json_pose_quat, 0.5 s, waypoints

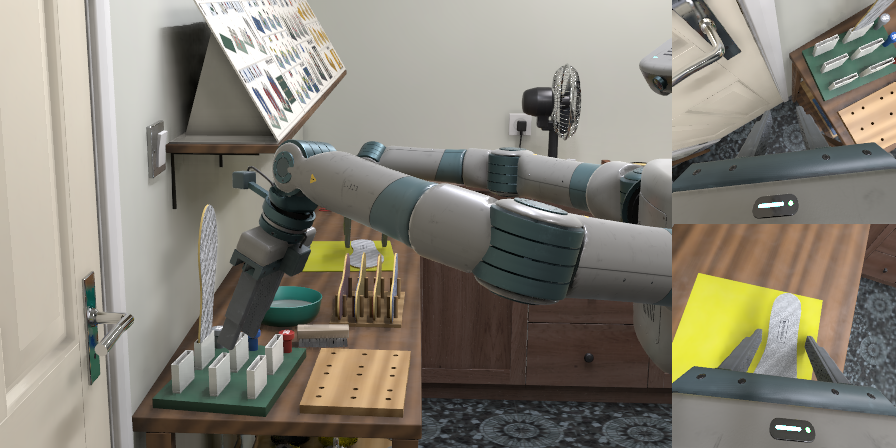R 620 -876 840, 8 -49 -87, -99 -16 0, 81. L 735 275 992, 39 -15 -91, -38 -92 0, 46. Base. Camera 496 1592 1446, 8 -97 -22, -100 -8 -1
{"right": {"position": [0.620, -0.876, 0.840], "rotation": [0.168, 0.734, -0.628, 0.197], "gripper": 0.081}, "left": {"position": [0.735, 0.275, 0.992], "rotation": [0.039, 0.958, -0.190, 0.209], "gripper": 0.046}, "base": [0.000, 0.000, 0.000]}

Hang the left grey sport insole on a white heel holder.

{"right": {"position": [0.621, -0.874, 0.837], "rotation": [0.168, 0.737, -0.624, 0.197]}}
